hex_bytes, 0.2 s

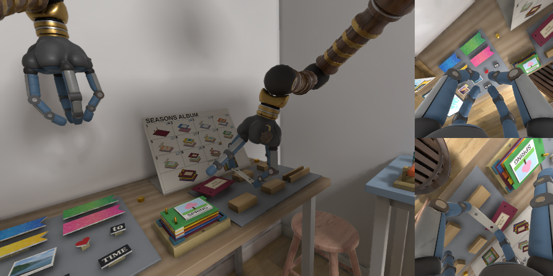R 95 226 557, -36 93 8, -54 -28 80, 85, tips 0 -52 179, 140 0 163, 0 53 179, -140 0 163. L -337 13 485, 0 100 6, 71 -4 70, 34, tips 0 27 179, 27 0 179, 0 -27 179, -27 0 179. Base. Camera 1125, -2 19 98, 100 8 0

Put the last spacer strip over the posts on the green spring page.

A367F58A1817853819939800800800800800800800800800800800800800800800800800800D34800800800800800800800800800800800800800800800
